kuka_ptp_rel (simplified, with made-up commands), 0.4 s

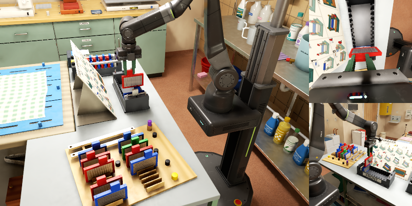R joints 15 26 89 0 65 74, 478 -178 1034, 0 0 -100, -100 -2 0, 29. Torso joints 467. Base. Camera 730 931 1630, -27 -78 -57, -95 31 3

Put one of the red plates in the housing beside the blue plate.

PTP_REL {A1 0.11, A2 5.14, A3 3.96, A4 -0.01, A5 -9.11, A6 -0.08}
GRIP(0.0)
